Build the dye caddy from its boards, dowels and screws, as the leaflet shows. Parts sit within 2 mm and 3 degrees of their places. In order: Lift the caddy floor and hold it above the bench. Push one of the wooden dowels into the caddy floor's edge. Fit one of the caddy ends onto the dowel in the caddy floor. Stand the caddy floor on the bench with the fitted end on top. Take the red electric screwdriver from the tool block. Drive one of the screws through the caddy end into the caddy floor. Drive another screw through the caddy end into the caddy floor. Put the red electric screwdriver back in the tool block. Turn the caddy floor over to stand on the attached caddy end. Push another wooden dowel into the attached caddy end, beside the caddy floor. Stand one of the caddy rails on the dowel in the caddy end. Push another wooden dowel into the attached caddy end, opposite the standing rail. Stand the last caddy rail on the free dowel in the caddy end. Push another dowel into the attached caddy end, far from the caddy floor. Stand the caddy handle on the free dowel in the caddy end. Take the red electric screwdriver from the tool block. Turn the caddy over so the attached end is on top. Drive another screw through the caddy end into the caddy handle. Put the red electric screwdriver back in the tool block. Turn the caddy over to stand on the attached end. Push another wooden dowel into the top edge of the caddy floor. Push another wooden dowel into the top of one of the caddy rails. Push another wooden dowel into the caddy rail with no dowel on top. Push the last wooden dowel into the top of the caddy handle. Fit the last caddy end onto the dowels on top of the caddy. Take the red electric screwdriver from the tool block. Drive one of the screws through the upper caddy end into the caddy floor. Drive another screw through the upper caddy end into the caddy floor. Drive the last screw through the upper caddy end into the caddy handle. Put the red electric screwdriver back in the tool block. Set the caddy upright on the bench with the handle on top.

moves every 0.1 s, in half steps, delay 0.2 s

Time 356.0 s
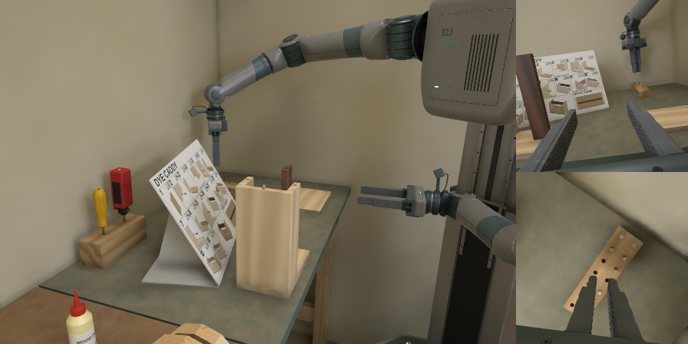C517 R460607616500600499496501600017e535498628 L575599520406501535535500594076e639589413

R500526507
R502508501502502501500
hold
hold
hold
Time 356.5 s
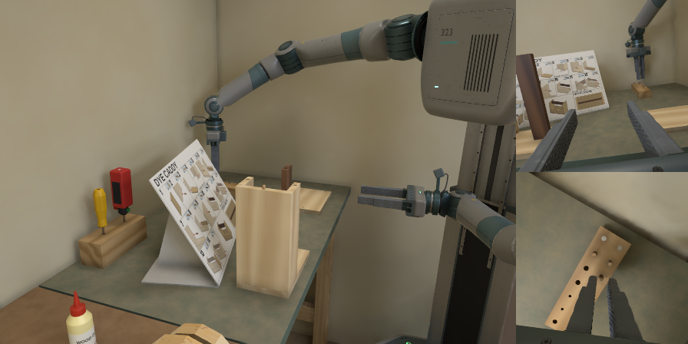C517 R459616621500600500501500600017e532504624 L575599520406501535535500594076e639589413

R504498498
hold
R504502498
R503512500
R501522498e489510482
R501528498
R502528497
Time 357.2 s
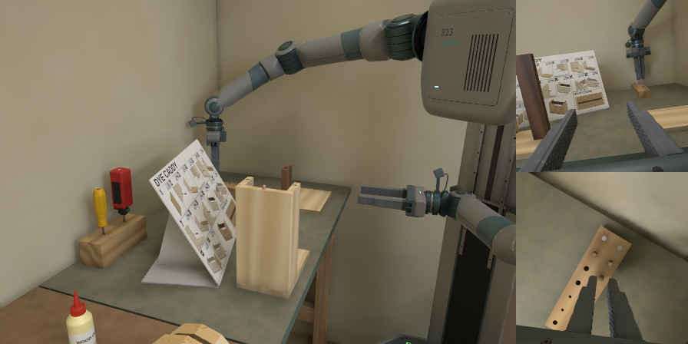C517 R459617621500600500502500600017e532504624 L575599520406501535535500594076e639589413

R504524498
R504516498
hold
hold
hold
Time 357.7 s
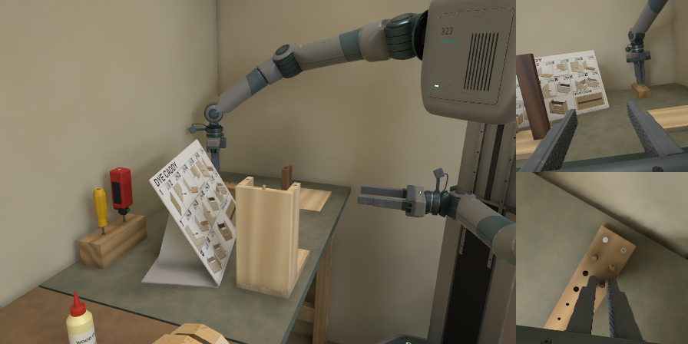C517 R459623620500600500502500600017e530507621 L575599520406501535535500594076e639588413

R503496500500500500483
hold
hold
hold
hold
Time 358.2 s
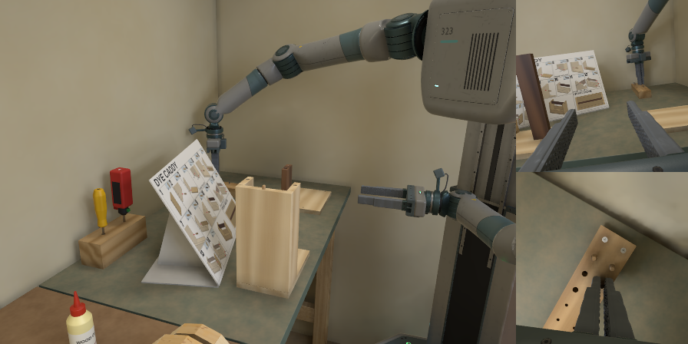C517 R459623621500600500502500600006e530507620 L575599520406501535535500594076e639588413

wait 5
R504496498
hold
hold
hold
R503482500
R503462500
R502434497
R503408492
R500380480497500500500
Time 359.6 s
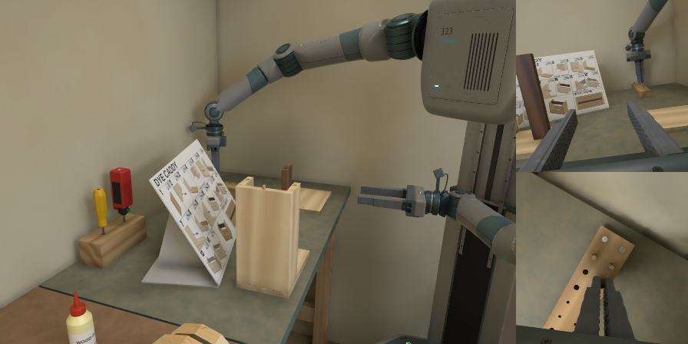C517 R459620621500600500502500600006e530506622 L575599520406501535535500594076e639588413

R496362462496502499500
R491358438496504499500
R487362418494504498500e496460502
R486370402494504495500
R484378391494506495500
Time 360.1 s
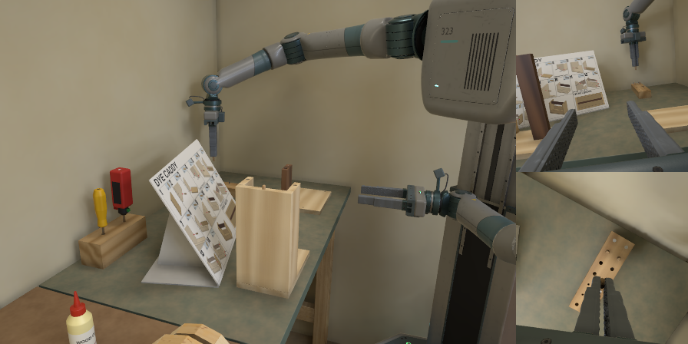C517 R458593613500600498503502600006e536496629 L575599520406501535535500594076e639588413

R486386382494506495500
R488392376492506497500
R491396371492506497500
R495402369492506497500
R499412362494506495500e454470445 Le497500500
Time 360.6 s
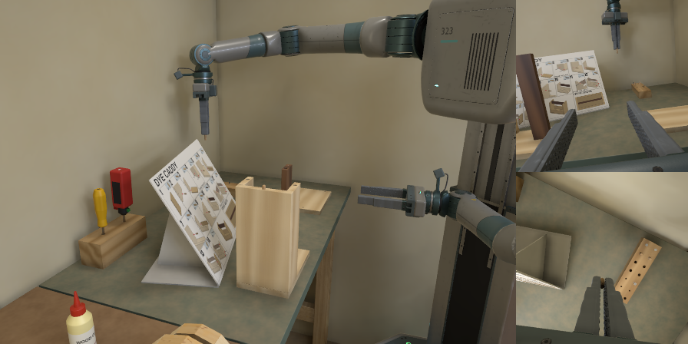C517 R454568589502600493507507599006e532489625 L575599520406501535535500594076e639588413

R501424356492506494500
R505440349494508495500
R509458344494508495500
R517476340496508495500e448488419
R523488340496506495500e451488416 Le497500500
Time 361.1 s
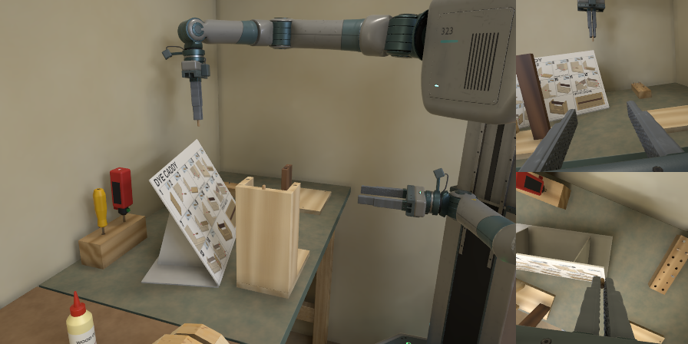C517 R453551558505599488513511598006e522484614 L575599520406501535535500594076e639588413

R531494338498506496500
R539498342498508496500
R546502345501508496500
R551502348502508497500e464496408
R559500352504508498500e466488402
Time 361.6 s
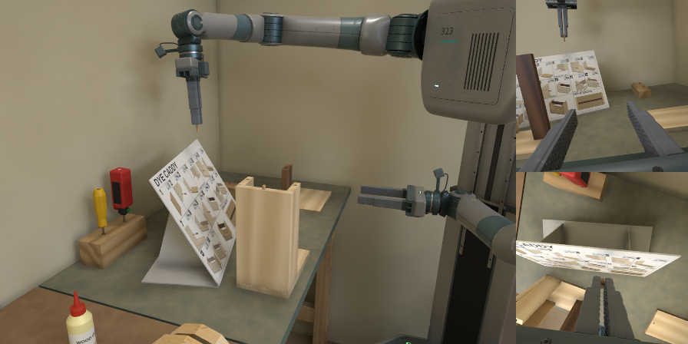C517 R458549522508599486519512597006e512481596 L575599520406501535535500594076e639588413

R567500353504510501500e470488403
R577500358506510502500e474488398
R585500363508510503500e478490396
R593502372509510504500e483484395
R599502381511512506500
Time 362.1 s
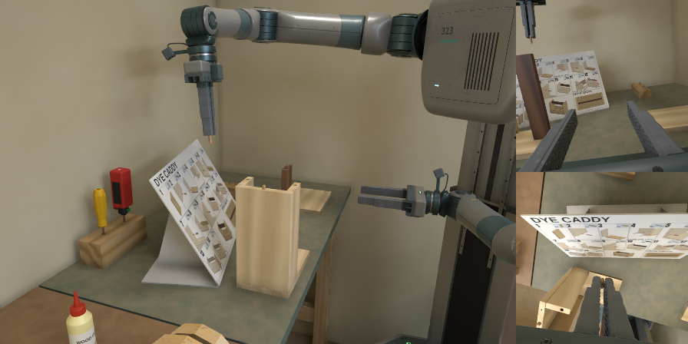C517 R471550490507599490526508596006e504479575 L575599520406501535535500594076e639588413

R595504399511512508500
R585504419511510508500
R565508446507508508500
R544510468505504506500
R522508487
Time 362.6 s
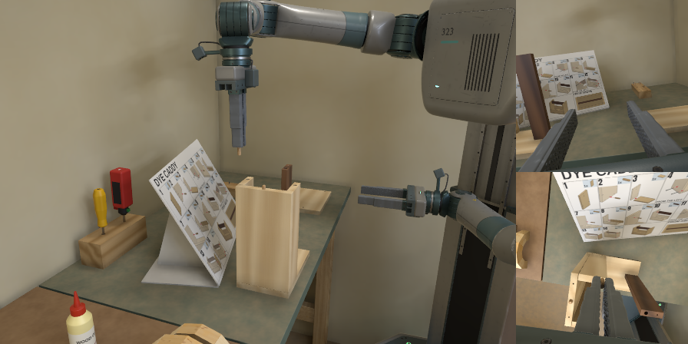C517 R491551467502600498534501594006e502476554 L575599520406501535535500594076e639588413

hold
R503500500
hold
hold
R503512500498502499500
